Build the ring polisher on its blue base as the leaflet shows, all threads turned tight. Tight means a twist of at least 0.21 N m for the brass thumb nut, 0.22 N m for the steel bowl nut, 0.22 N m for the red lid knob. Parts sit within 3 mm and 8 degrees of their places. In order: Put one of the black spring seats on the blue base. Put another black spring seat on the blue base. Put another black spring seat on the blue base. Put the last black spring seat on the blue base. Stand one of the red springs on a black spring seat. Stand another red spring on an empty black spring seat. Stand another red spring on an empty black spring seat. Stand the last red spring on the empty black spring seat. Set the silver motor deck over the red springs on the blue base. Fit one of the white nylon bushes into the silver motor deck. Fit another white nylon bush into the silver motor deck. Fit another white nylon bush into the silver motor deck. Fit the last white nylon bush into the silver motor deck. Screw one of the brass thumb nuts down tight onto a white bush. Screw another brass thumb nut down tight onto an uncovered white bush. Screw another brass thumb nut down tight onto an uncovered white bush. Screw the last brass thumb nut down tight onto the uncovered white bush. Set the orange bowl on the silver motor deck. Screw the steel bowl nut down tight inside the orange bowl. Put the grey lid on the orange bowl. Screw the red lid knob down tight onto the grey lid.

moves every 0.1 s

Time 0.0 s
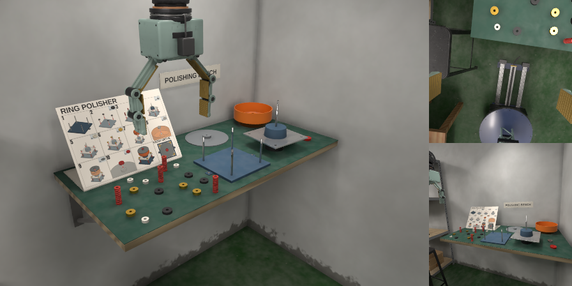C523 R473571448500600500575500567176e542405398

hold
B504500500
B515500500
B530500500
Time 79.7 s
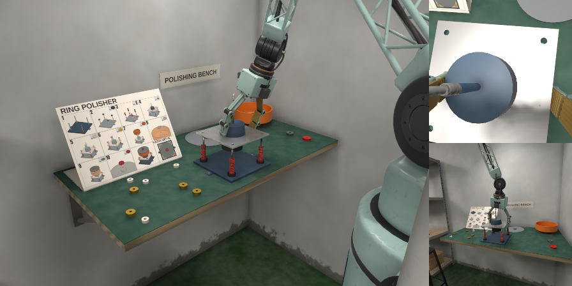C523 R520621566469595507573519566149e560441498

R501502499
R501501499
R501500500
R501500500
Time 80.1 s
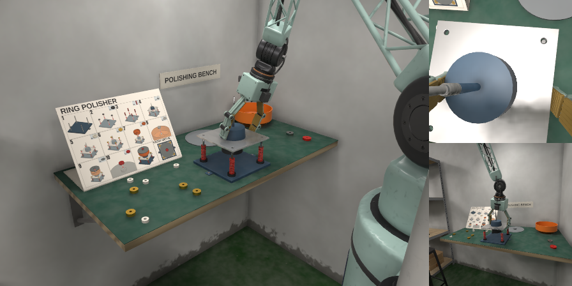C523 R520624566469595507573519566149e560443500

R501500499
R501501499
R501501499
hold
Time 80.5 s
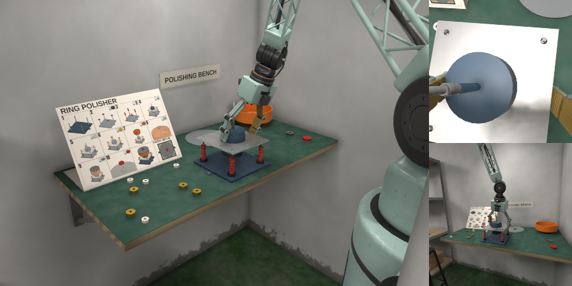C523 R520627566469595508573519566149e560445501

hold
hold
hold
hold
R501494499499500502500
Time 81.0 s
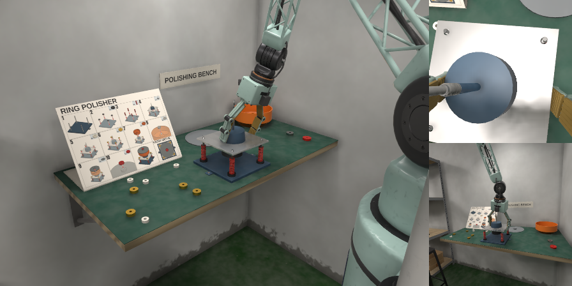C523 R520627566469595507573519566149e560445501

hold
hold
R501495500
R501497500500500500500
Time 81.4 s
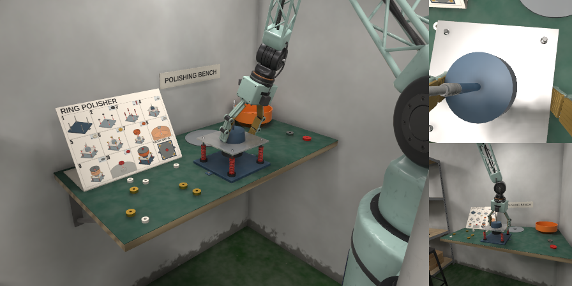C523 R520627566468595507573519566149e560445502

R501500500
R500502499
R501504500
R501505500
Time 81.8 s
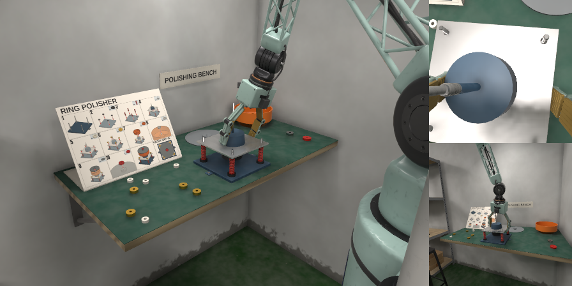C523 R520631566470595508573518566149e559447503

R501503500
R501500499
R501497498
hold
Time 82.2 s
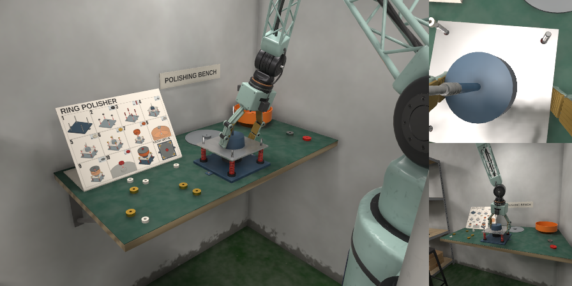C523 R520633566470595508573518566149e559449504

R501497499
hold
hold
hold
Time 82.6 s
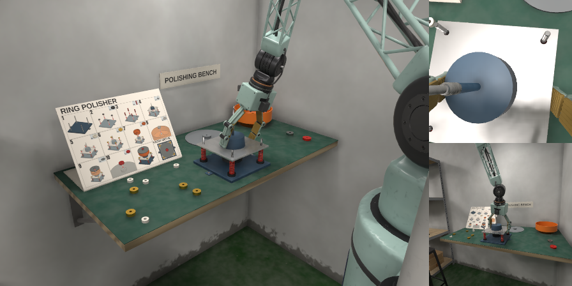C523 R520633566469595508573518566149e559449504

R501495500
hold
hold
hold
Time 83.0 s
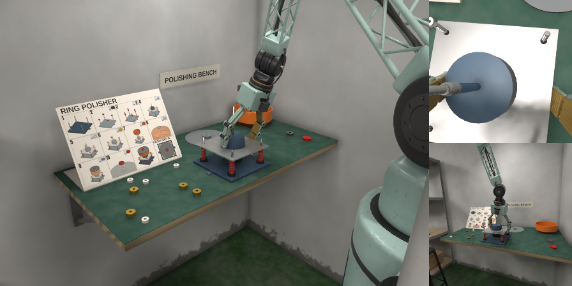C523 R520633566470595508573518566149e559449504

R500500500500500500519
hold
hold
hold
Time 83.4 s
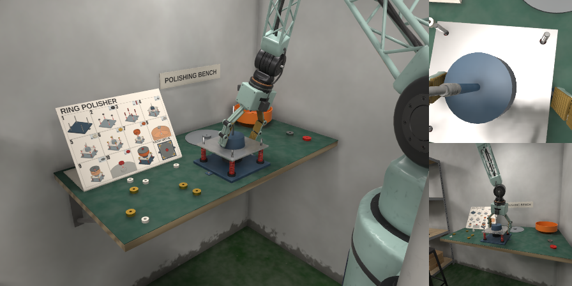C523 R520633566470595508573518566169e559449504

hold
hold
hold
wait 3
R500501501
